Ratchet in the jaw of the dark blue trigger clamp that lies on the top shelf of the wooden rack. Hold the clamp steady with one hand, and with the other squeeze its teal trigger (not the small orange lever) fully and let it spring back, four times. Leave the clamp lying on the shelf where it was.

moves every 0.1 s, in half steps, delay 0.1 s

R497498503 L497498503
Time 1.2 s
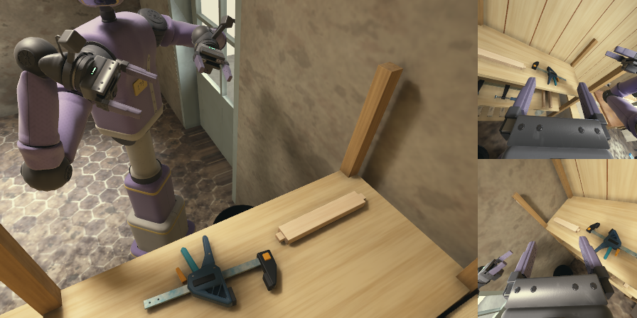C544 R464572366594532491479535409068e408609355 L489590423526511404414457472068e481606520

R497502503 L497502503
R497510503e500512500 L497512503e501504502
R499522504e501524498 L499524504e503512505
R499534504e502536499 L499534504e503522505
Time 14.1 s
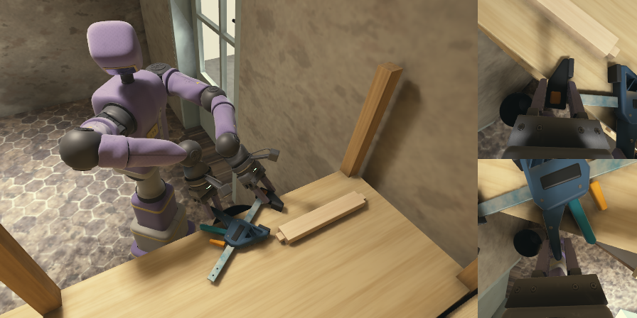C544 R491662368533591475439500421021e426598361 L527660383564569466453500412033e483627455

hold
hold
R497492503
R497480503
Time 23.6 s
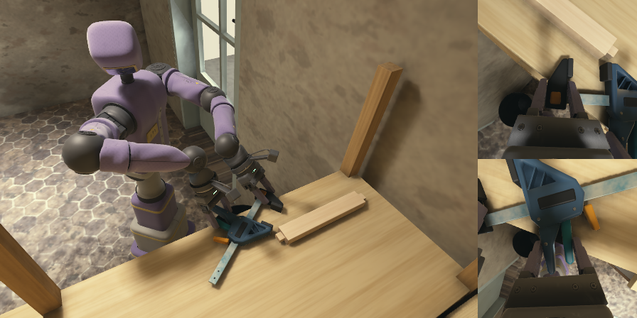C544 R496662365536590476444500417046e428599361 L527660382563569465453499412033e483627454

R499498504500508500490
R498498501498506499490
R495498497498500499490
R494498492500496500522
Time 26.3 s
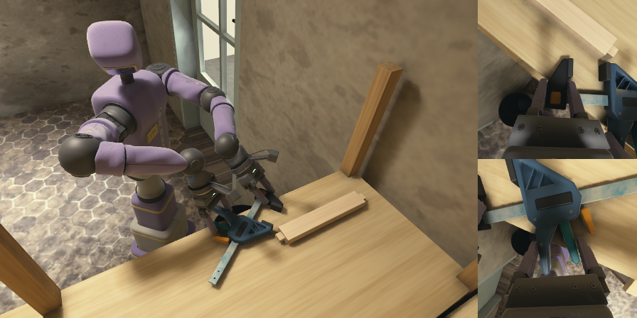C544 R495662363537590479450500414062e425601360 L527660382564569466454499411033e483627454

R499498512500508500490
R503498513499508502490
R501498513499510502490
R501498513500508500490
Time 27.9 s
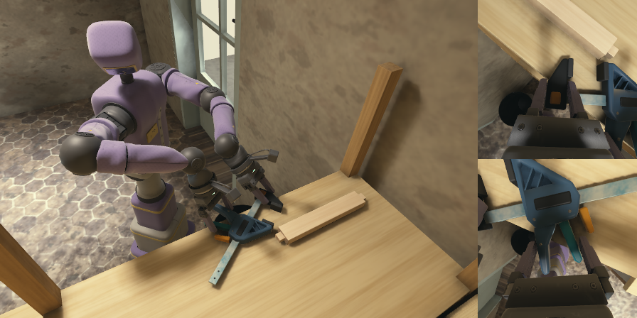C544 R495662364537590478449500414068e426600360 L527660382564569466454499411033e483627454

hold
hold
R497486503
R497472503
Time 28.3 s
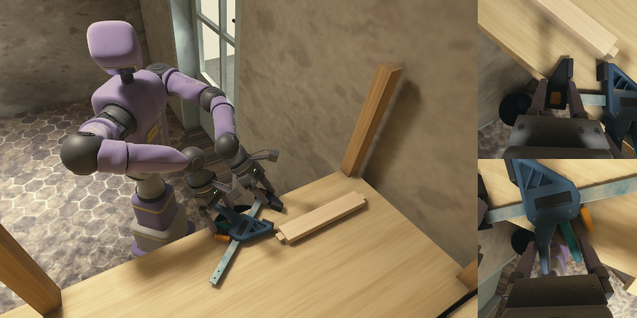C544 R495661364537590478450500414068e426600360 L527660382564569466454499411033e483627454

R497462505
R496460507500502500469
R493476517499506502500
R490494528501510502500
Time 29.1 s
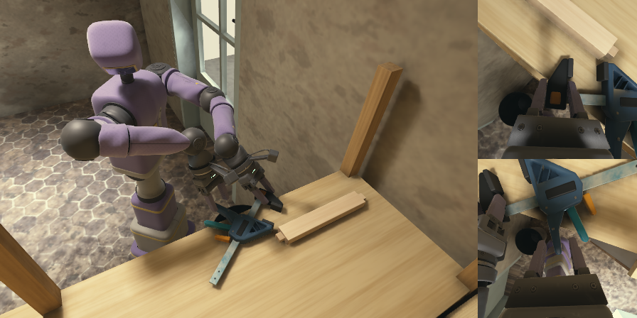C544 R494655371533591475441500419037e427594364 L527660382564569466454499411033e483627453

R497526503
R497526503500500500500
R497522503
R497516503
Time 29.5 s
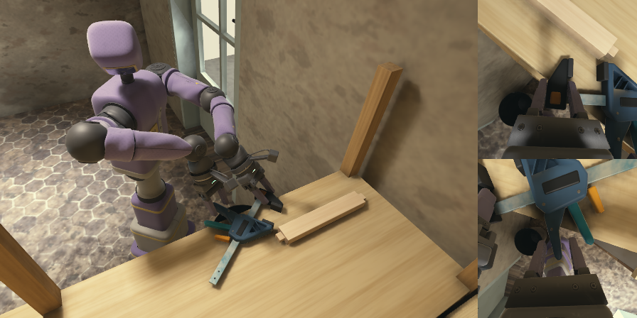C544 R494661371533591476441500419037e429596364 L527660382564569466454499411033e483627454

R497508505
hold
hold
R497498503500500500463
hold
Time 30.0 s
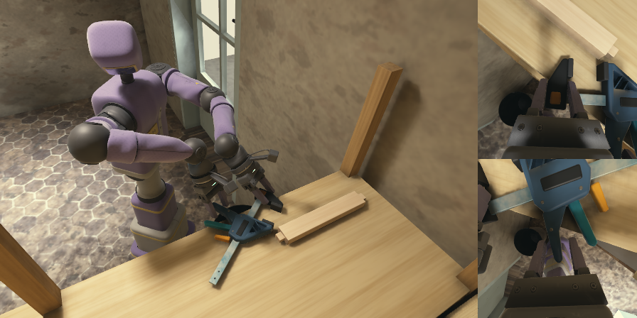C544 R493662371533591476441500419037e430596364 L527660382564569466454499411033e483627454

hold
hold
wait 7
L497498505500500500521
hold
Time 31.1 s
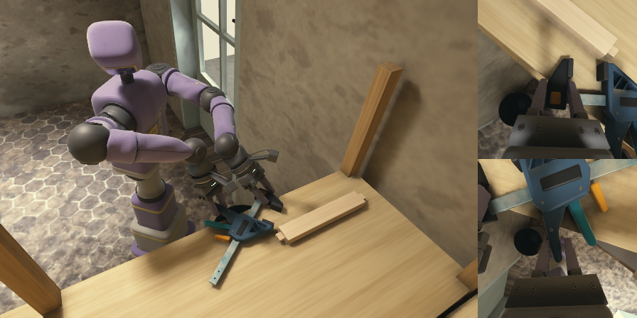C544 R493662371533591476441500419022e430596364 L527660382564569466454499411033e483627454

hold
hold
hold
hold
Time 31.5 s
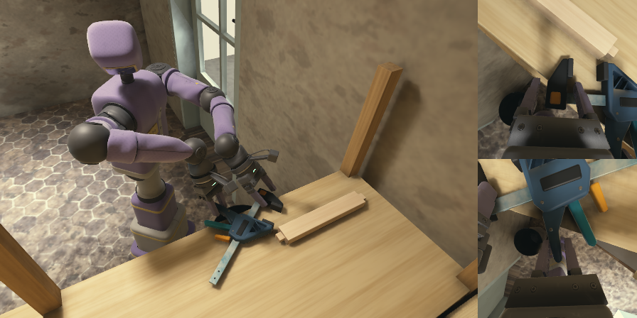C544 R493662371533591476441500419022e430596364 L527660382564569466454499411054e483627453

L487488511
L470470521
L456456534
L450450547
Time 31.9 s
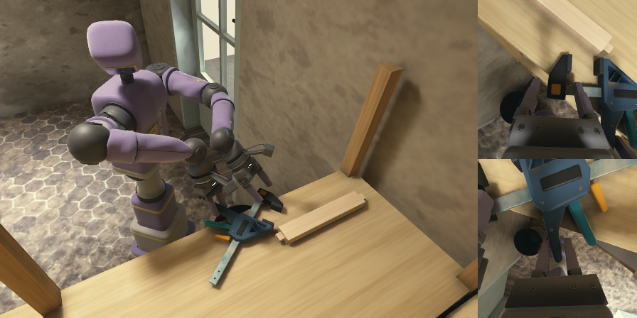C544 R493662371533591476441500419022e430596364 L521655386564569466454499411054e486624458

R490498497500504500500 L453454554
R478498488500512500500 L461464554
R468498479500520500500 L469472546
R463498469500526500500 L476480535
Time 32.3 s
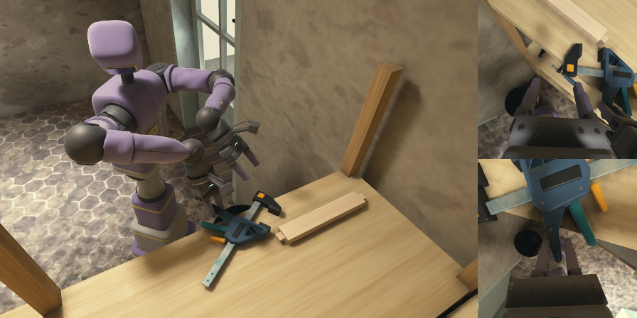C544 R490662369531591473434500424022e426597363 L513647396564569466454499411054e489618468

R466498466500528500500 L484488523
R474498466500528500500e489512489 L493494512
R484498467500528500500
R492498467500530500500
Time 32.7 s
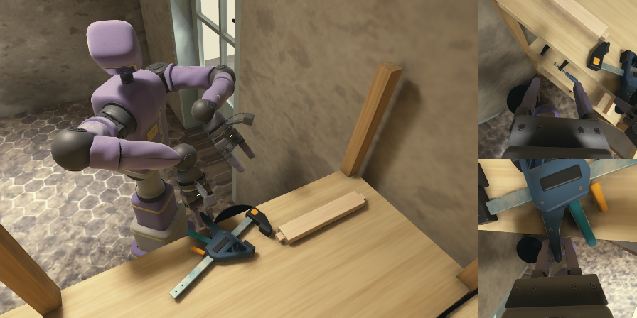C544 R484662360524591467419500441022e423598360 L511645399564569466454499411054e490617470

R499498467500530500500
R505498466500528500500
R513498468498528499500
R518498472498528499500 L498498501
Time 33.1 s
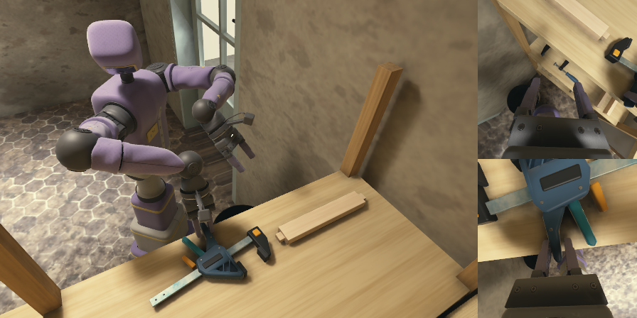C544 R486662352516591463408500461022e426598361 L511645399564569466454499411054e490617470

R519498476498524499500
R516496479498520499500
R512496485499516498500
R509496490499512498500
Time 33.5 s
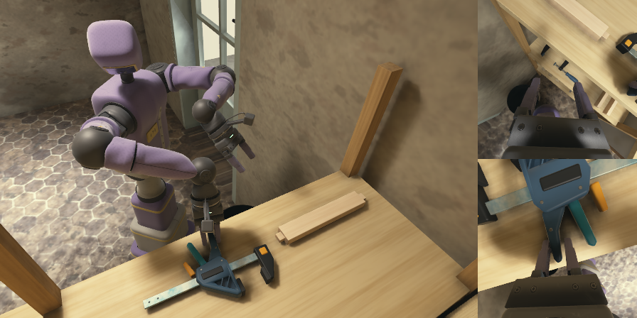C544 R490662347509591461403500476022e432599363 L511645399564569466454499411054e490617470

R505496495498508499500
hold
hold
hold
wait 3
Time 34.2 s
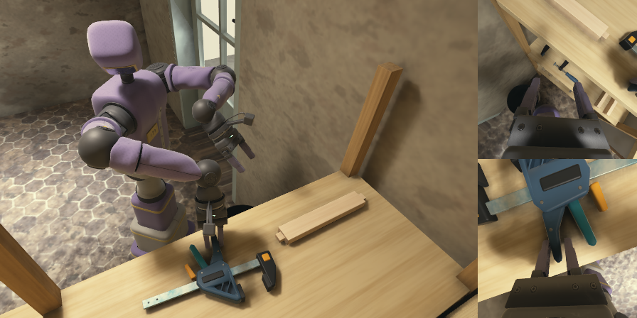C544 R491662346508591460402500480022e434599364 L511645399564569466454499411054e490617471

hold
R497494505500500500514
hold
R497496503
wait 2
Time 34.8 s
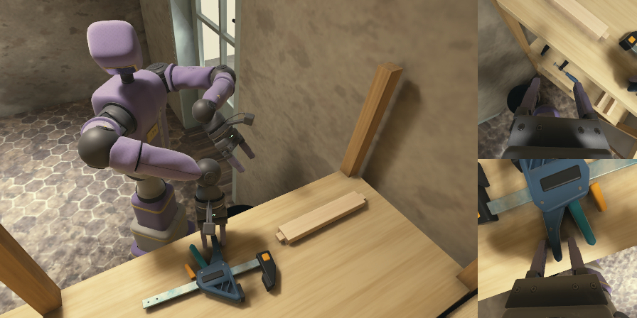C544 R491662346508591460402500480036e434599364 L511645399564569466454499411054e490617471

hold
R497486503
R497462503e495502497
R489446511500500500532e486498496
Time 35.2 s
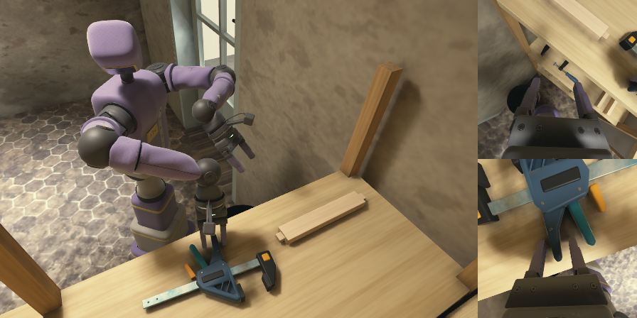C544 R491660346508591460402500480036e432599363 L511645399564569466454499411054e490617470

R474440526e477486500
R462446542
R453460554
R451474553
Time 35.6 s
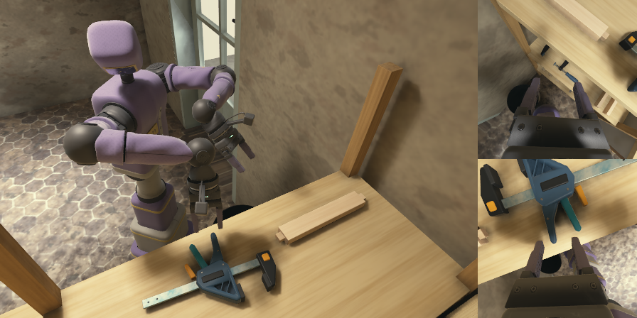C544 R485648352508591460402500479059e424594363 L511645399564569466454499411054e490617471

R457480546
R465484536
R474488528
R482494520
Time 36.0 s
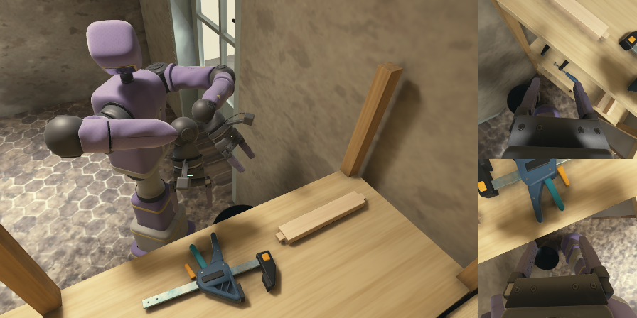C544 R477644361508591460402500480068e419592364 L511645399564569466454499411054e490617470

hold
R497498505
hold
hold
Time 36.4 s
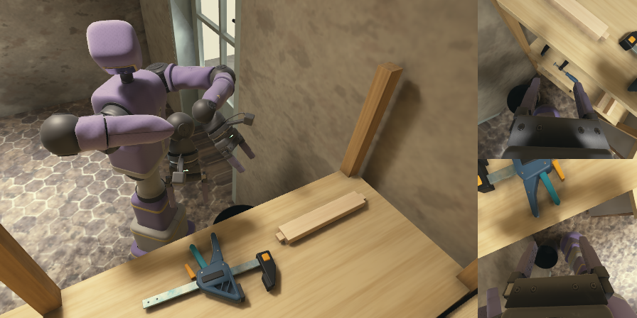C544 R476643362508591460402500480068e419592364 L511645399564569466454499411054e490617470

hold
hold
R499500504
hold
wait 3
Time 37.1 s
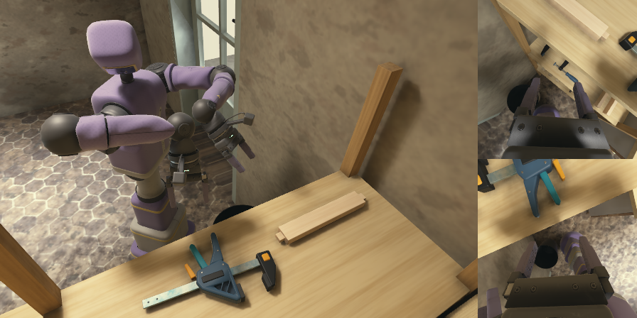C544 R476643362508591460402500480068e419592364 L511645399564569466454499411054e490617470

hold
hold
hold
hold
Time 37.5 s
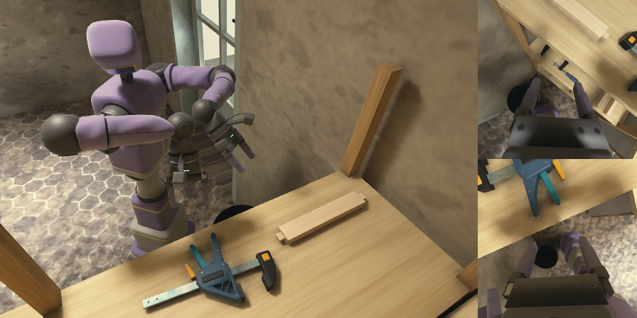C544 R476643362508591460402500480068e419592364 L511645399564569466454499411054e490617470

hold
hold
hold
hold
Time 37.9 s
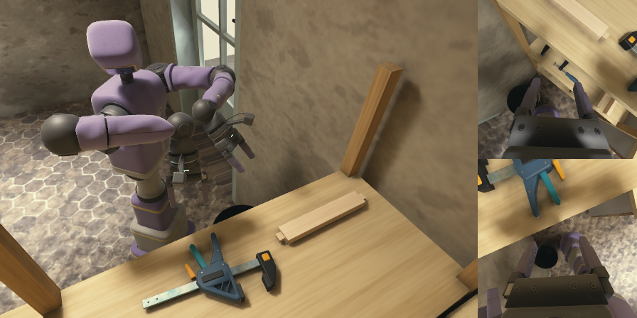C544 R476643362508591460402500480068e419592364 L511645399564569466454499411054e490617470

done
